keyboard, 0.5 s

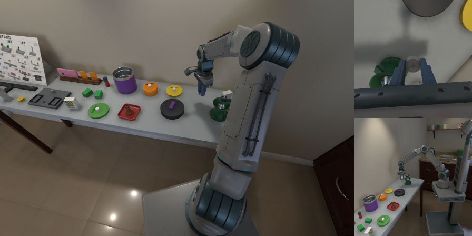R 132 573 648, 1 100 2, -38 -1 92, 27. Base. Head -15 51. Camera 1515, 0 78 63, 100 0 0

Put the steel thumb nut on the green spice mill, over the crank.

> d87 r41 s30 q10 x10
